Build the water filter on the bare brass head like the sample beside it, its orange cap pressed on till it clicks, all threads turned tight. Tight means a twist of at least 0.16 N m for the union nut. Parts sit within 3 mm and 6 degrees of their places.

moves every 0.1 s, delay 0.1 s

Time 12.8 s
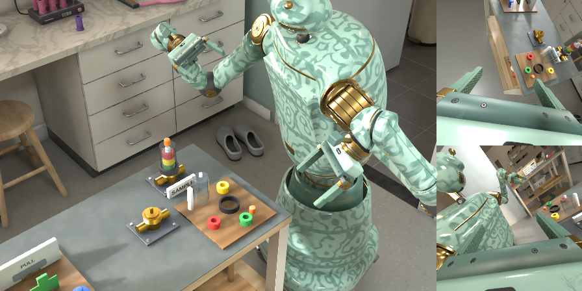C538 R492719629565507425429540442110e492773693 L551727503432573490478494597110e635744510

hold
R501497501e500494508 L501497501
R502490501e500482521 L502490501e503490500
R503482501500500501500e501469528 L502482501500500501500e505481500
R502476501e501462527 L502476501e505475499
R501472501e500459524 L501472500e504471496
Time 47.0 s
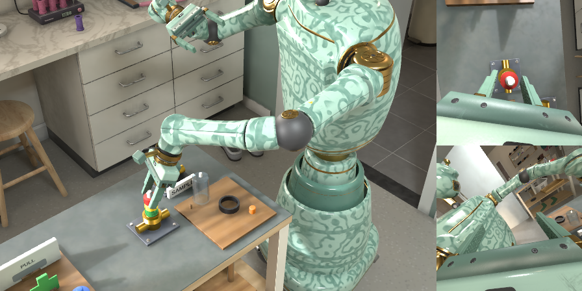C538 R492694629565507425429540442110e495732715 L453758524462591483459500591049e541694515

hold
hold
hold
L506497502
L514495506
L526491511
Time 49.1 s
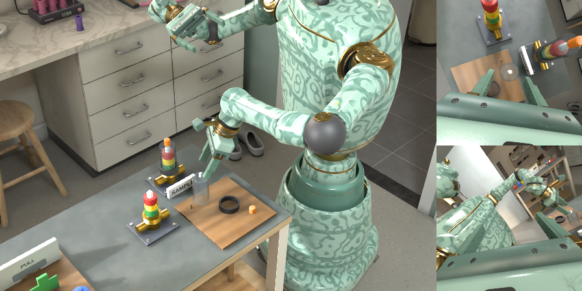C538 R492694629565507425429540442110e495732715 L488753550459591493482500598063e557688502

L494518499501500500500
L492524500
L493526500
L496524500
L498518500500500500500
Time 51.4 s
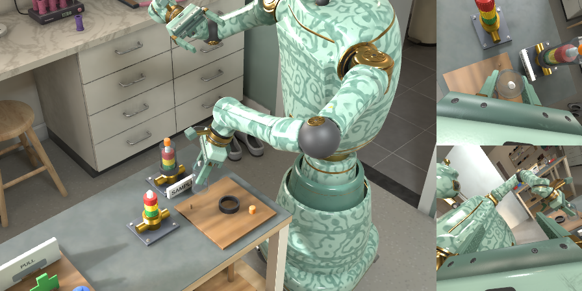C538 R492694629565507425429540442110e495732715 L483757549459591494483499599046e555691504

L479459484500505500500
L471468478500507500500
L464478474500508500500
L461485472500508500500
L462488471500507501500
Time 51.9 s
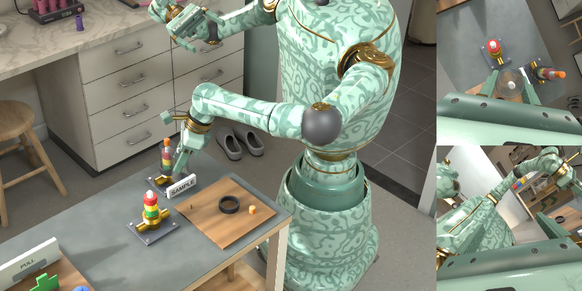C538 R492694629565507424429540442110e495732715 L467739537460591500497498600046e553682505

L465490473500507501500
L471492477499506501500
L477496483499504501500
L486501490500503501500
L494504495
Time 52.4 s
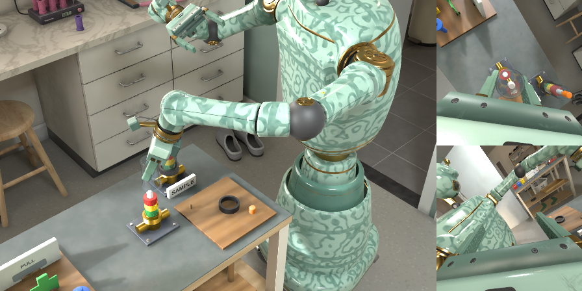C538 R492694629565507425429540442110e495732715 L452736526459591504507498600046e546684511

L498503498
hold
L501500500
hold
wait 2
L501505501499500499500
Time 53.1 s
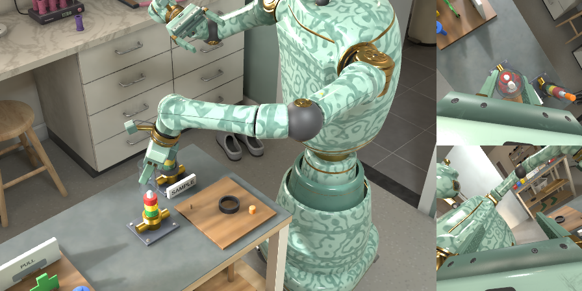C538 R492694629565507425429540442110e495732715 L452737525458591504507498600046e545684511

L501511501
L500519501
L500525500
L501529500
L501530500
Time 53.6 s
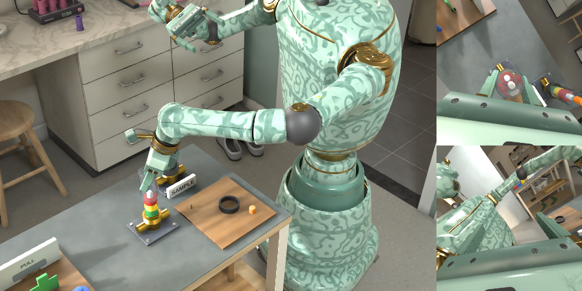C538 R492694629565507425429540442110e495732715 L452745525460591504507499600046e545688511

L501527500
L500520501
L500514501
L501509500500500500515
L501504500
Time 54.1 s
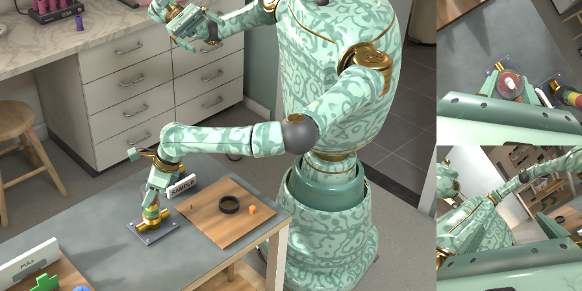C538 R492694629565507425429540442110e495732715 L452759525459591503507499600050e544696512

hold
hold
hold
hold
L505497499
L512494499
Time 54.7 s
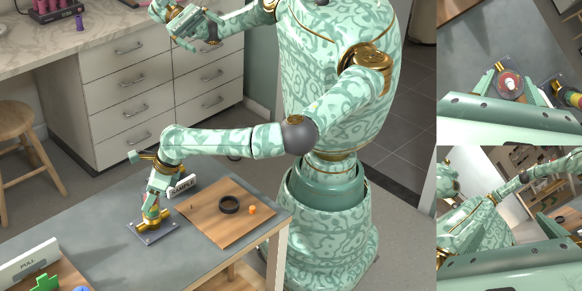C538 R492694629565507425429540442110e495732715 L452760525460591504507499600061e544696512

L523491500500500501500
L534490502500501502500
L541494506501504504500
L545502511502506506500e542499476
L546508515502507507500
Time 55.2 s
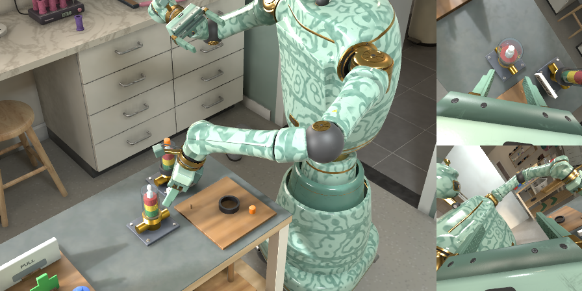C538 R492694629565507425429540442110e495732715 L468756527455589505510499599061e557693502

L546510518502508508514
L545512519503508508500
L545512518503508508500
L544511518502508509500
L542511517502507508500
